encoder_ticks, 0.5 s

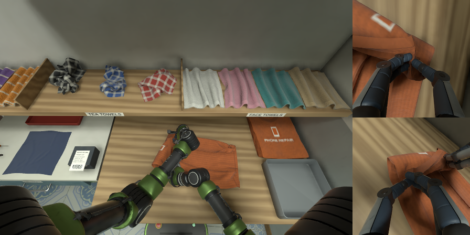R joints -31 -19 103 43 -58 34, 400 41 76, 68 39 -62, 67 -66 33, 0, tips 0 -1 144, 12 -4 144, -12 9 146. L joints -38 14 72 -49 -57 -135, 566 2 69, 20 31 -93, 98 -7 19, 0, tips 0 9 145, 12 -6 147, -12 -9 145. Torso joints 738. Base. Head 0 54. Camera 105 0 933, 58 0 -81, 0 -100 0
1698,1830,3215,2534,1385,2440,0,0,-1,144,12,-4,144,-12,9,146,1621,2207,2868,1491,1399,515,0,0,9,145,12,-6,147,-12,-9,145,738,0,0,2048,2047,2668

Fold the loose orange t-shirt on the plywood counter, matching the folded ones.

1695,1832,3214,2532,1386,2442,0,0,28,122,12,-23,131,-12,-19,131,1622,2207,2866,1490,1400,514,0,0,-23,123,12,23,130,-12,14,132,738,-17,-133,2047,2048,2668
